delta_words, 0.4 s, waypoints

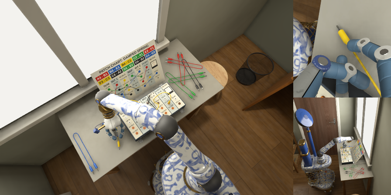R -146 951 146, 19 77 -61, -23 64 73, 26, tips 0 28 102, 15 8 146, -15 9 146. Base. Camera 995, 1 93 37, 100 -1 0

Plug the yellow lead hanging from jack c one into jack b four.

R right 1 down 6 near 16 cw 3 close 1t500500499i499501500m500500500 B500499500
